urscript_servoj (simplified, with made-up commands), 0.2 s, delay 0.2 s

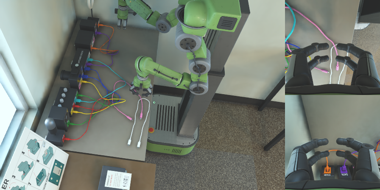R joints 19 -5 31 89 116 153 6, 444 -329 70, 0 1 -100, -1 100 1, 17, tips 18 -17 131, 18 17 130, -18 17 131, -18 -16 131. L joints -2 -30 6 136 122 145 121, 258 185 51, 0 1 -100, -100 4 0, 17, tips 18 17 131, 18 -16 131, -18 -17 131, -18 17 131. Torso joints 709. Base. Camera 246 1078 1337, 0 -57 -82, -99 -11 8
right: servoj([0.3341, -0.0934, 0.5404, 1.5545, 2.0238, 2.6682, 0.1106])
right: rq_move(220)
right: set_thumb([0.018, -0.017, 0.131])
right: set_index([0.018, 0.017, 0.130])
right: set_middle([-0.018, 0.017, 0.131])
right: set_ring([-0.018, -0.016, 0.131])
left: servoj([-0.0321, -0.5291, 0.0980, 2.3807, 2.1288, 2.5349, 2.1176])
left: rq_move(220)
left: set_thumb([0.018, 0.017, 0.131])
left: set_index([0.018, -0.016, 0.131])
left: set_middle([-0.018, -0.017, 0.131])
left: set_ring([-0.018, 0.017, 0.131])
set_torso([0.709])
set_base([0.000, 0.000, 0.0000])

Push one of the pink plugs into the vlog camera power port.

right: servoj([0.3444, -0.0807, 0.5255, 1.5506, 2.0409, 2.6512, 0.1157])
right: rq_move(219)
right: set_thumb([0.018, -0.016, 0.131])
right: set_middle([-0.018, 0.016, 0.131])
right: set_ring([-0.018, -0.017, 0.130])
left: servoj([-0.0523, -0.5240, 0.1060, 2.3728, 2.1087, 2.5600, 2.1189])
left: set_index([0.018, -0.017, 0.131])
left: set_middle([-0.018, -0.017, 0.130])
left: set_ring([-0.018, 0.016, 0.131])
set_base([-0.019, 0.078, 0.0028])
